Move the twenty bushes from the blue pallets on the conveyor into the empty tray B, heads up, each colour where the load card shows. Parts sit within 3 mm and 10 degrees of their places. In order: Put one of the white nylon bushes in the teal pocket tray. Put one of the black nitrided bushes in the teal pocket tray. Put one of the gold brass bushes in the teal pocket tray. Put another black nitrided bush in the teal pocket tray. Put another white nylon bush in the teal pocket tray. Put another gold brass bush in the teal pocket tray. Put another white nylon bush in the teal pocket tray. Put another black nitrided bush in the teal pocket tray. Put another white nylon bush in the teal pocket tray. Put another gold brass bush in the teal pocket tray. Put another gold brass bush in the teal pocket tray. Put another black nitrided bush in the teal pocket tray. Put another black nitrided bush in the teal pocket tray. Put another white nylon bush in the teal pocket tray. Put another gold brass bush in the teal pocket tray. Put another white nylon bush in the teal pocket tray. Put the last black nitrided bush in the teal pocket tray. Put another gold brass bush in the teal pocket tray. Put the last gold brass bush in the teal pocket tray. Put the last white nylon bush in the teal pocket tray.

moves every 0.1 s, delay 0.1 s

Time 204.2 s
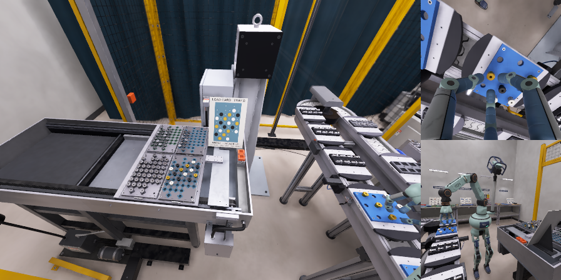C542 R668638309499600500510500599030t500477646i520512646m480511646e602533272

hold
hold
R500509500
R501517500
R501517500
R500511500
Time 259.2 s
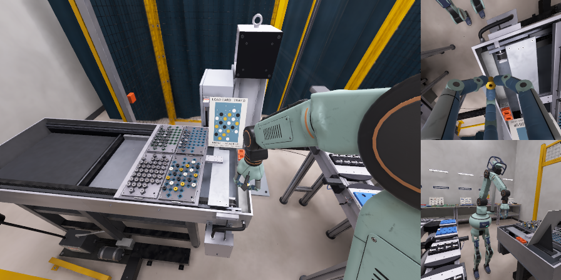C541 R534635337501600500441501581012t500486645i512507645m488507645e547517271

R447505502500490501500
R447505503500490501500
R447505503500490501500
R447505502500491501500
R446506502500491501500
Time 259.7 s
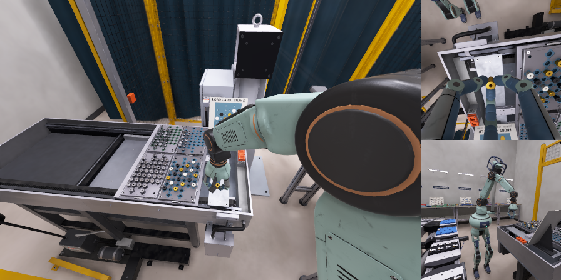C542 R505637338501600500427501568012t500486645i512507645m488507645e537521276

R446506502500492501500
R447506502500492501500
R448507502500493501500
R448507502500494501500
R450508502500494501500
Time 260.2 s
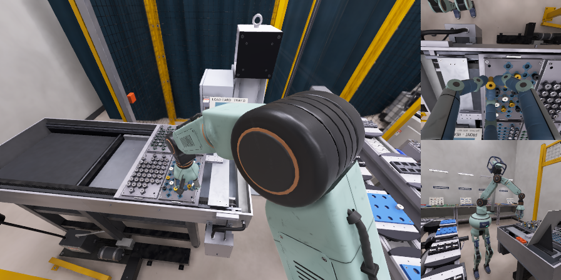C541 R473641339501600500417501556012t500486645i512507645m488507645e518531283

R456508502500495501500
R464509502500496501500
R472510501
R482510500500499501500
R491510500
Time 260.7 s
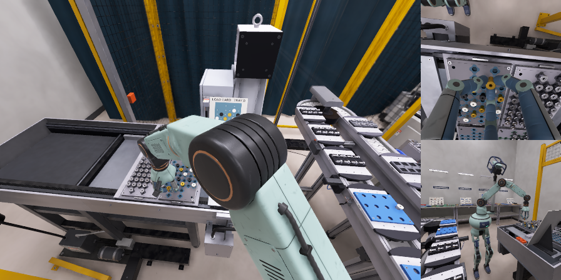C542 R455646340501600499414501551012t500486645i512507645m488507645e509539286

R496506500
R499502500501499500500
hold
hold
R500506500
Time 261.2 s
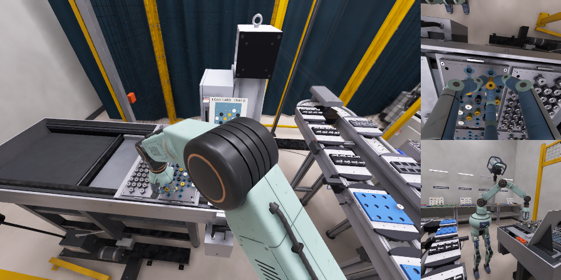C541 R454648340500600500413500550012t500486645i512507645m488507645e507541287

R500512501
R500514501
R500511500
R501509499
R501507500
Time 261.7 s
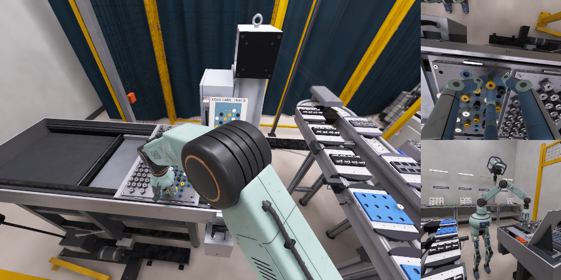C542 R454653340500600500413500550012t500486645i512507645m488507645e505543289

R500504500
hold
hold
R500502500t500513493i483488488m519491488
R500504500t500505498i494496497m507497497
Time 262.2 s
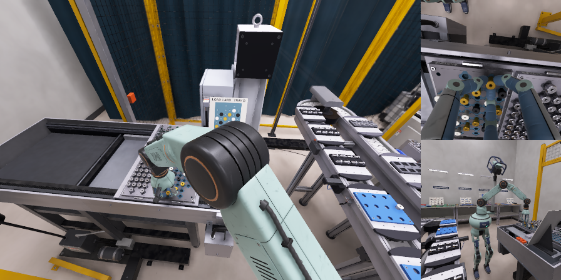C541 R454655340500600500413500550012t500486645i512507645m488507645e505544289

Rt500499500i501500500m499500500
Rt500497500i502502500m497502500
R500496500t500495500i504502500m496502500
R500492500
R501486500t500498500i503502500
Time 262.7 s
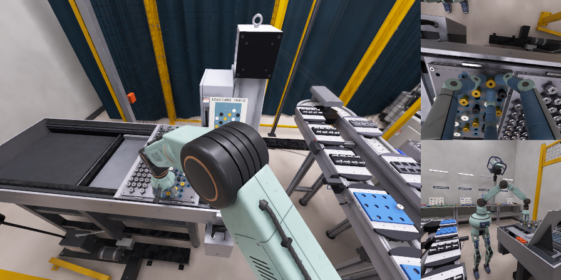C542 R454655340500600500413500550021t500481646i516509646m484509646e505544289

R504482500t500498500i503502500m498502500
R515483499499501500500i502502501m498502501
R528486498499503500500t500498501i502501501m498501501
R539488497500504500500
R546490496500504500500m499500500
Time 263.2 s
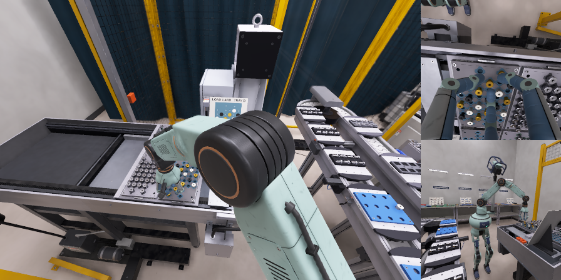C542 R462647339500600500415500552028t500478646i519511647m481511646e511538287

R551492495500505500500
R555492495500506499500
R555493496500507499500
R556494496500507499500
R554494495499507499500
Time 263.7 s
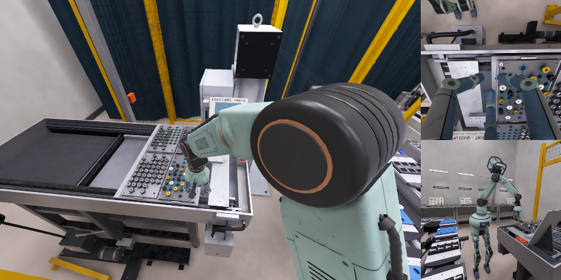C541 R491642336499600501421499561029t500477647i519511647m481511646e527526281

R554494495499508499500
R555494496500508499500
R556494496500509499500
R556494496500509499500
R555495495499509499500
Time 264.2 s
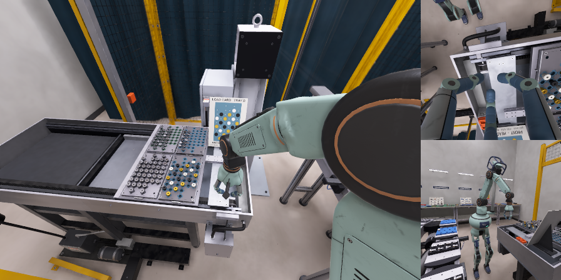C541 R524639333499600500433499574029t500477647i519511647m481511646e544518272

R555495495499509499500
R555495496500510499500
R555495496500510499500
R555495496500510499500
R556495496500510499500
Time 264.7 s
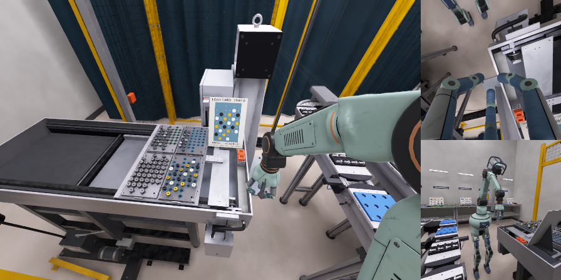C541 R551636330499600500446499584029t500477647i519511647m481511646e551515267

R556495496500509499500
R556495496499510499500
R556496497499510499500
R556496497500510499500
R555496496500510499500
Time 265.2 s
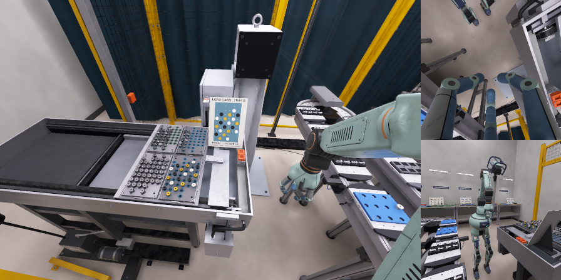C541 R582634328499600500462500592029t500477647i519511647m481511646e559515266

R557497496500510499500
R556498496500509498500
R556498496499509498500
R555498497499509499500
R556498496500509499500
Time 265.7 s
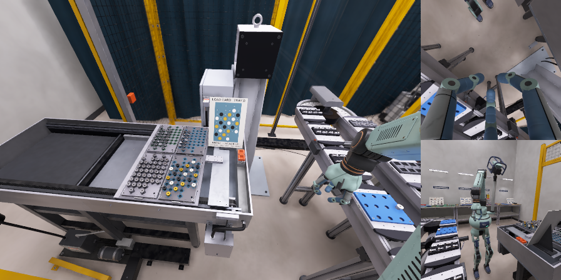C541 R612632325499600500479500598029t500477647i519511647m481511646e569517269

R557499496500509499500
R557500496500509499500
R556500496500508499500
R556501496500508499500
R555502495500507499500
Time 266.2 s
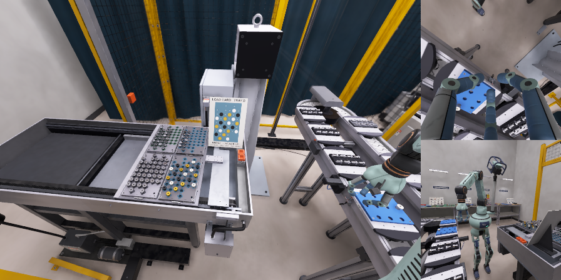C542 R643632322499600500495500600029t500477647i519511647m481511646e585524273

R555503495500507499500
R554504496500506499500
R550506496500505499500
R545507496500505499500
R538508497500504499500
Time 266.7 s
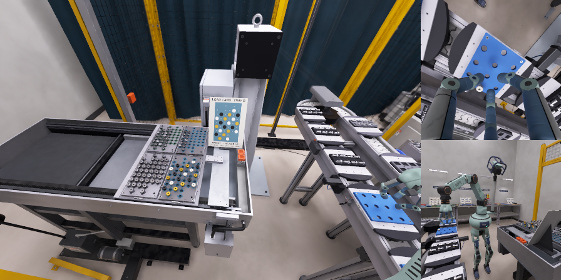C542 R671634319499600500507500600029t500477647i519511647m481511646e603536276

R531509498
R520510498500501499500
R510510499
R504506500
hold
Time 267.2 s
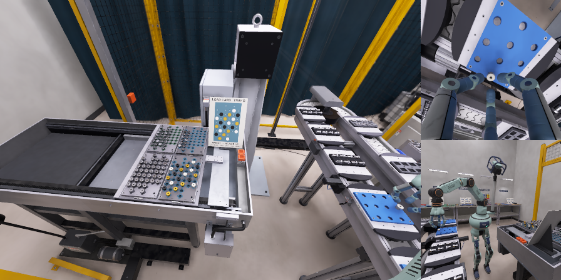C541 R684639318500600499510501599029t500477647i519511647m481511646e613547277

hold
hold
R500508500
R501516500
R501517500
R500511500
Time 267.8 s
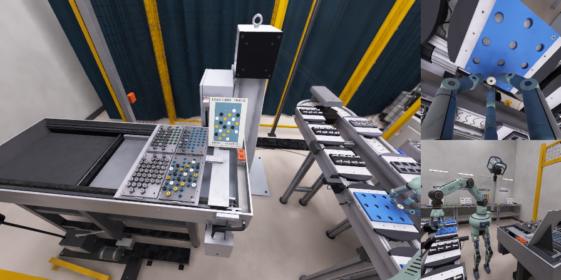C542 R684643318500600499510501599029t500477647i519511647m481511646e614548278

R499505500
hold
R500500501
hold
Rt500505500i496498500m504498500
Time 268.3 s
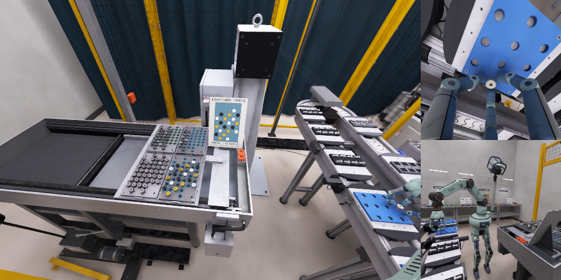C541 R684645318500600500510500599029t500477647i519511647m481511646e615549278

hold
Rt500505500i495498500m504498500
Rt500504500i496498500m504498500
Rt500504498i496497498m504498498
Rt500511494i486492492m514492492
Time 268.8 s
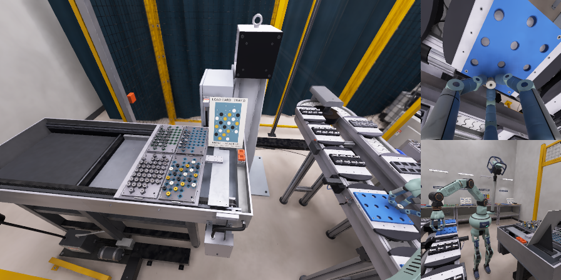C541 R684645318500600500510500599018t500484647i514509647m485509647e615549278

Rt500518491i478487486m522487486
R500496500t500519490i477487484m523486485
R500492500t500520489i475486482m525485483
R500486500t500518490i475487483m524486484
R498482500i476488484m523487484
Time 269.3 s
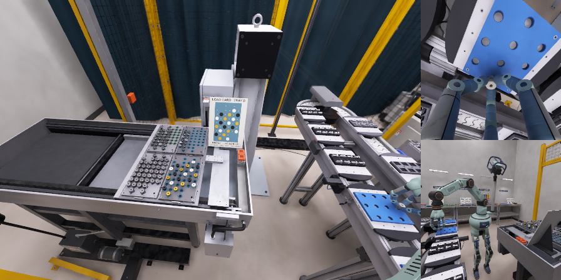C541 R684643318500600500510500599013t500487645i513507645m487508645e614549278

R488480500t500517490i477488485m522487485
R476481502500499501500t500516491i478489486m521487486
R463485504500497501500
R455490504500497500500
R449493504500496500500m520488487
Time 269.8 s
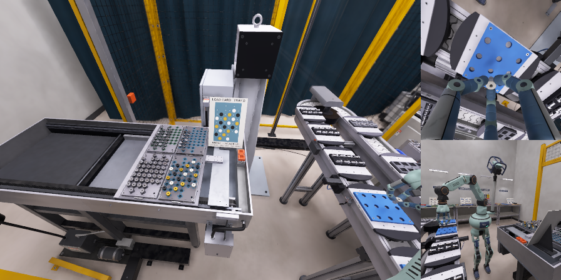C541 R672634320500600500507500600013t500486645i513507645m487508645e606539277

R446495504500495501500
R445496505500495501500
R444497505500495501500t500515492i479490487
R445498504500494501500
R444499505499494501500
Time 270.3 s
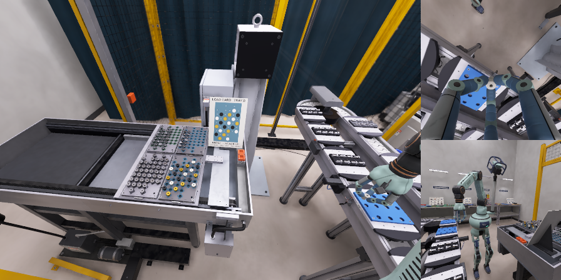C542 R642631322500600500498500600013t500486645i513507645m487508645e587525273

R444500505499494501500
R445500505500493500500
R445501505500493501500
R445501504500493501500
R445502505500493501500
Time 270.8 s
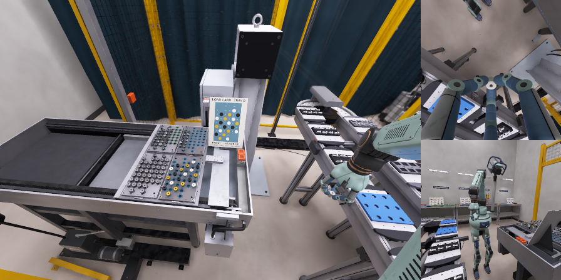C541 R608632325501600500484500599013t500486645i513507645m487508645e568517268

R445502505500493501500
R445502505500492501500
R444503505500492501500
R445503505500492501500
R445503506500492501500i478491487
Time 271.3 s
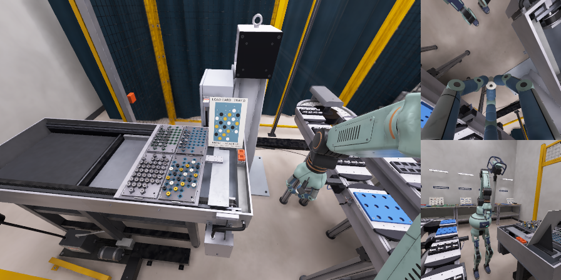C541 R581633328501600500472501596013t500486645i513507645m487508645e560515265

R445503506500492501500
R443504505500493501500
R444504505500493502500
R445504505500492502500
R445504506500493501500
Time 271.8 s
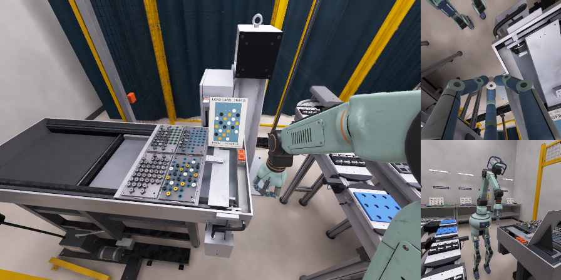C541 R551635330501600500458501591013t500487645i512508645m487508645e552514266

R444505506500493501500
R444505506500493501500
R444505506500493501500
R445505506500493501500
R444506506500494501500
